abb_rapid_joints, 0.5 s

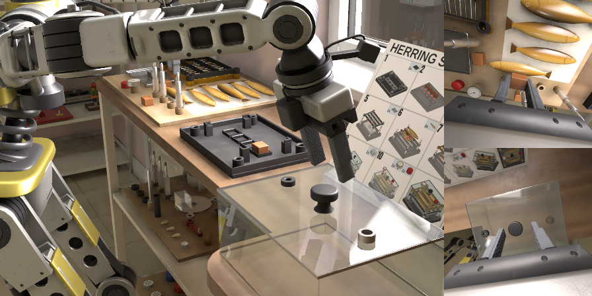R joints 115 58 -114 45 -68 84 -39, 536 -537 203, 28 12 -95, 39 -92 0, 55. L joints 86 98 -84 122 -89 92 45, 299 421 97, 0 1 -100, 36 -93 -1, 31. Torso joints 401. Base. Camera 365 -1313 539, 3 93 -37, 100 -5 -3
T_ROB_R: MoveAbsJ [115.2,58.3,-114.4,44.5,-67.9,83.6,-38.9], vmax, fine, tool0;
T_ROB_R: g_MoveTo 54.8;
T_ROB_L: MoveAbsJ [85.8,97.9,-84.0,122.1,-88.7,91.5,45.4], vmax, fine, tool0;
T_ROB_L: g_MoveTo 30.7;
Set_torso [401.4];
Set_base [0.0,0.0,0.0];

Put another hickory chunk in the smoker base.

T_ROB_R: MoveAbsJ [115.1,58.5,-114.4,44.7,-67.8,83.4,-38.9], vmax, fine, tool0;
T_ROB_L: MoveAbsJ [85.9,74.8,-83.5,121.8,-89.6,92.6,69.8], vmax, fine, tool0;
T_ROB_L: g_MoveTo 0.3;
Set_torso [402.6];
Set_base [-0.1,0.0,0.0];
